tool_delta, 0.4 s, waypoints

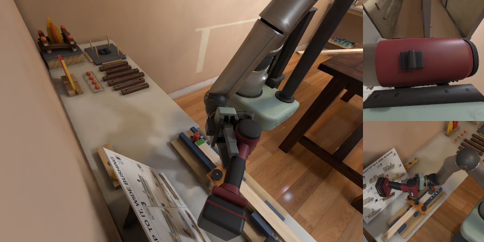R 142 354 237, 1 -4 -100, 1 -100 4, 44. Base. Camera 588, 6 71 70, 100 -8 0

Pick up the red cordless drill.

R503486495503502498490 B500500500
